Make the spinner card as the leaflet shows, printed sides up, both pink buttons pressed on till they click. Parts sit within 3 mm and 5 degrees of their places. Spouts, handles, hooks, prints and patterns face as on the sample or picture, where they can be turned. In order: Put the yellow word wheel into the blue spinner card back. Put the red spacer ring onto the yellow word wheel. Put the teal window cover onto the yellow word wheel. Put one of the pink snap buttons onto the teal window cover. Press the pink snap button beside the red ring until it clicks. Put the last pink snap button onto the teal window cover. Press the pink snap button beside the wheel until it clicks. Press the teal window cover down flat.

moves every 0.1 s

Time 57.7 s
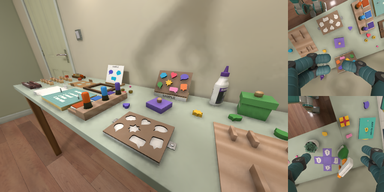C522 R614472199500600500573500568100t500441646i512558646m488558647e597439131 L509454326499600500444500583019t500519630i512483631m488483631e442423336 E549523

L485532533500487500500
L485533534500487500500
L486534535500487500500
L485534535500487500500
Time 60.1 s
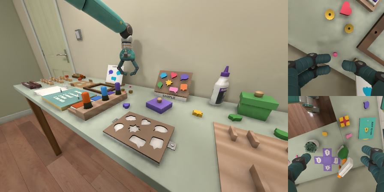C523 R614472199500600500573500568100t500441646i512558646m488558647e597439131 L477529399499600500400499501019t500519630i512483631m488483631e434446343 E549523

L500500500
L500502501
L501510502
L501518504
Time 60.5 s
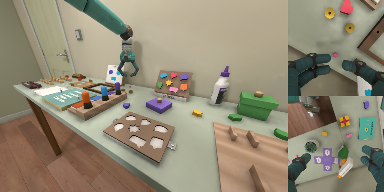C522 R614472199500600500573500568100t500441646i512558646m488558647e597439131 L477532399499600500400499501019t500519630i512483631m488483631e435446343 E549523

L501525506
L501528506500500501500
L501524505
L501516504
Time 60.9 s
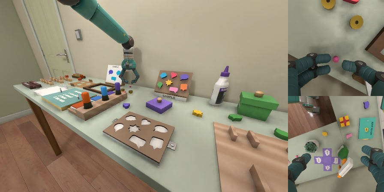C523 R613474199500600500573500568100t500441646i512558646m488558647e596440131 L477545402499600499400499501019t500519630i512483631m488483631e440452346 E549523

L500507502
hold
hold
L501507500
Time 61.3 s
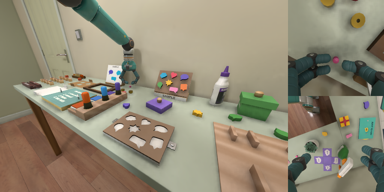C522 R614472199500600500573500568100t500441646i512558646m488558647e597439131 L477544402499600499400499501019t500519630i512483631m488483631e441452346 E549523

L501513500
L500513500
L500510500
L500508500
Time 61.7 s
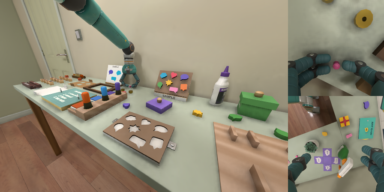C523 R614472199500600500573500568100t500441646i512558646m488558647e597439131 L478550402499600499400499501019t500519630i512483631m488483631e443454347 E549523

L500506500
L500504500
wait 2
L500501500
L500499500t500495501i500503501m500503501
Li500504500m500504500
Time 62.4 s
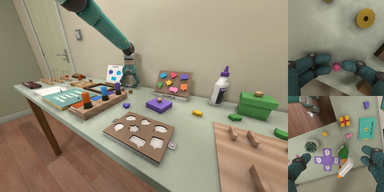C522 R614472199500600500573500568100t500441646i512558646m488558647e597439131 L478550402499600499400499501017t500518630i512484630m488484630e443455347 E549523

Lt500495500i500505500m500505500
Lt500496500i500505500m500505500
Lt500497500i500505500m500505500
Lt500502500i500505500m500499500
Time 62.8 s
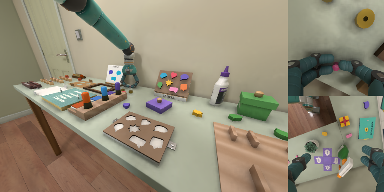C522 R614472199500600500573500568100t500441646i512558646m488558647e597439131 L478550402499600499400499501007t500513630i512490631m488488631e443454347 E549523

Li500505500
Lt500502499i500505500m500499499
Lt500497498i500500499m500503499
hold
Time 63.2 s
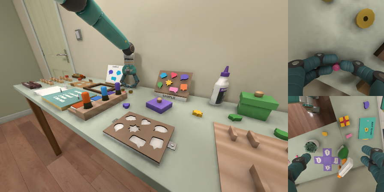C523 R614472199500600500573500568100t500441646i512558646m488558647e597439131 L478550402499600499400499501006t500514629i512495630m488487631e443454347 E549523

Lt500497499
hold
Lm500503499
hold
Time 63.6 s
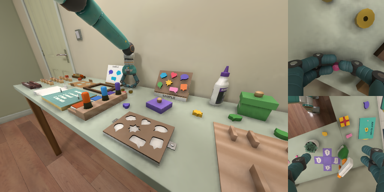C522 R614472199500600500573500568100t500441646i512558646m488558647e597439131 L478550402499600499400499501006t500513629i512493630m488488631e443454347 E549523

hold
L500495500
L500488500
L500481500500501500500e496489497
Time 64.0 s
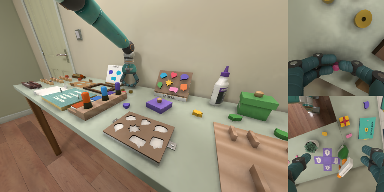C523 R614472199500600500573500568100t500441646i512558646m488558647e597439131 L478548402499600499400499501006t500513629i512493630m488488631e442453347 E549523

L500474500500503500500
L500467499500507500500
L501464497500511500500
L506466489500512500500
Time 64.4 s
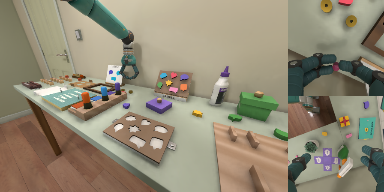C523 R613474199500600500573500568100t500441646i512558646m488558647e596440131 L478536402499600500401499512006t500513629i512493630m488488631e438449345 E549523

L512473480500512500500
L519480470499513500500
L523485462499514500500
L525487459500515500500
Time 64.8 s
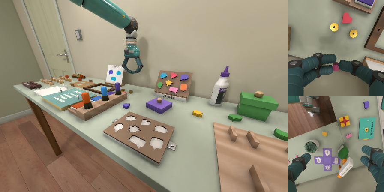C522 R614473199500600500573501568100t500441646i512558646m488558647e597439131 L486524389499600500405499531006t500513629i512493630m488488631e432444342 E549523

L525487458500516501500
L525487457499516501500
L525487458499515500500
L525487459499515500500
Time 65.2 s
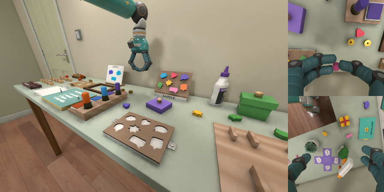C522 R614473199500600500573500568100t500441646i512558646m488558647e597439131 L497518370498600501415498553006t500513629i512493630m488488631e430442340 E549523

L524487460499515500500e509493501
L521489465499513500500e510492501
L518491471499510500500
L513493478499508500500
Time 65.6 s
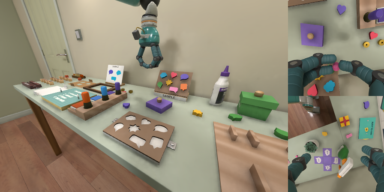C522 R614472199500600500573500568100t500441646i512558646m488558647e597439131 L506513355498600500427498569006t500513629i512493630m488488631e434439341 E549523

L509495486500506500500
L504498493
L501500498
L500500500499500499500
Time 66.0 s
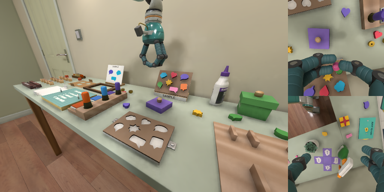C522 R614472199500600500573500568100t500441646i512558646m488558647e597439131 L508511351498600501431498572006t500513629i512493630m488488631e436438341 E549523

hold
L500500500500500500500
hold
B500498494
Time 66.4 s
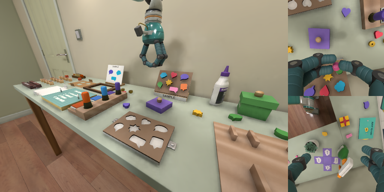C522 R614472199500600500573500568100t500441646i512558646m488558647e597439131 L508511351499600500431499573006t500513629i512493630m488488631e436439341 E549523

B499495484
B499491473
B498488462
B498485452
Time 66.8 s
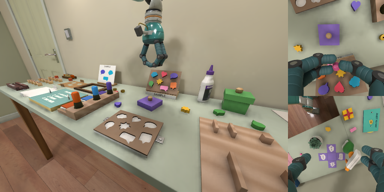C523 R613472197500600500575500566100t500441646i512558646m488558647e595438130 L511511351499600500433499574006t500513629i512493630m488488631e438438343 E549523

L500500500 B497483444
B497481437
B496479431
B496477426
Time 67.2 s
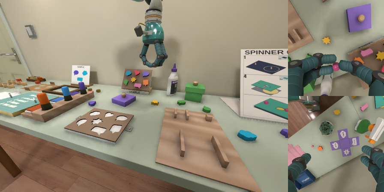C523 R615473192500600500575500566100t500441646i512558646m488558647e596440125 L514513347499600500433499574006t500513629i512493630m488488631e441440340 E549523

B496477424
B495477424
B495477424
B496477426
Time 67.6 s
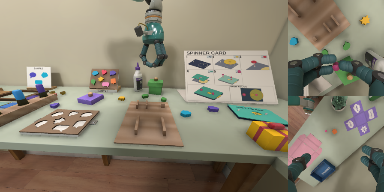C523 R611471197500600500575500566100t500441646i512558646m488558647e592438129 L510511352498600500433499574006t500513629i512493630m488488631e437438344 E549523

B497479430
B497481437
B497483445
B497485453
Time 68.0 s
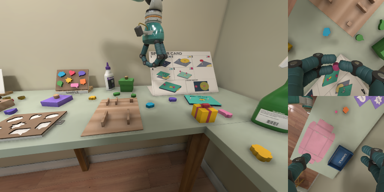C523 R613477195500600500575500567100t500441646i512558646m488558647e595443128 L511516349498600500433499574006t500513629i512493630m488488631e438443341 E549523

B498488462
B499492471
B500495483
hold
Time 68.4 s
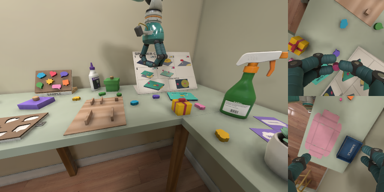C522 R615472200500600500573500569100t500441646i512558646m488558647e599439132 L508512351498600500430499572006t500513629i512493630m488488631e435439341 E549523

hold
hold
hold
hold
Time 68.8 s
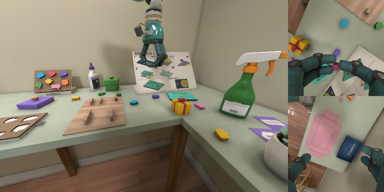C523 R609473197500600500573500568100t500441646i512558646m488558647e593440129 L503512349499600500431499572006t500513629i512493630m488488631e430439339 E549523

L501501500
L506505503
L513509506
L520515508
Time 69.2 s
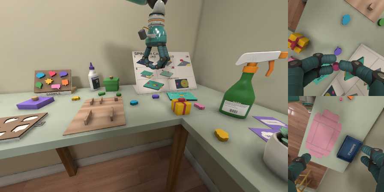C522 R615472201500600500572500569100t500441646i512558646m488558647e599439133 L511515353499600500430499572006t500513629i512493630m488488631e438439342 E549523

L526520511
L531523513
L534526514
L533528514500501500500
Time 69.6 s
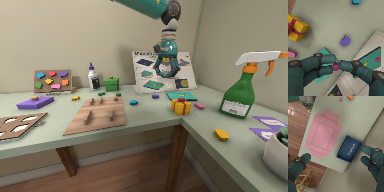C522 R615472201500600500572500569100t500441646i512558646m488558647e599439133 L525526359498600499430499572006t500513629i512493630m488488631e454442346 E549523

L530528513
L522526509e529511502
L515523506501500499500e520509501
L508517504e511506500
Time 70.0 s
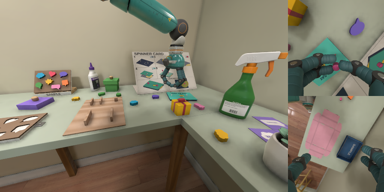C522 R615473201500600500572500569100t500441646i512558646m488558647e599439133 L534537362498600499431499572006t500513629i512493630m488488631e467447347 E549523

L505512502e507507501
L502506501e501503500
L500501501
hold
hold
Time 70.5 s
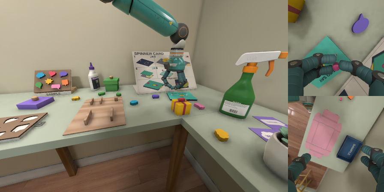C522 R615472201500600500572500569100t500441646i512558646m488558647e599439133 L534539363499600500431499572006t500513629i512493630m488488631e469448347 E549523

L500507499
L499513497
L499514497
L499511498
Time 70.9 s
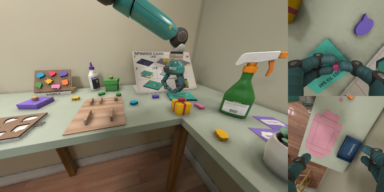C522 R615472201500600500572500569100t500441646i512558646m488558647e599439133 L534543362499600500431499572006t500513629i512493630m488488631e469450348 E549523

hold
hold
L501500500
hold
hold
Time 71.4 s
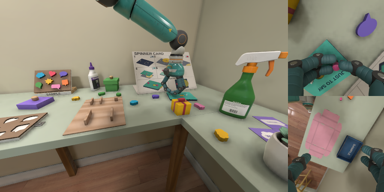C522 R615472201500600500572500569100t500441646i512558646m488558647e599439133 L534545362499600500431499572006t500513629i512493630m488488631e470451348 E549523

hold
L499501500500500499500
L499502500
L500503500
L501503500
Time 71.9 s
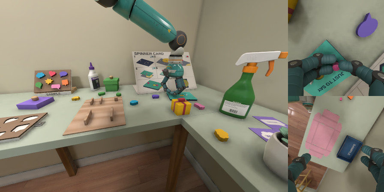C522 R615472201500600500572500569100t500441646i512558646m488558647e599439133 L534546362500600500431500572006t500513629i512493630m488488631e469451348 E549523

L500503500
L500503500
L500503500
hold
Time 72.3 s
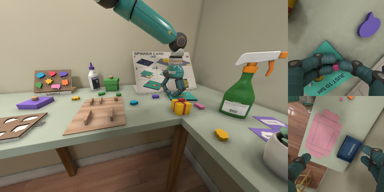C522 R615472201500600500572500569100t500441646i512558646m488558647e599439133 L534547362500600500431500572006t500513629i512493630m488488631e470452348 E549523

hold
hold
L500501500t500495498i500503498m500506496
Li500504498
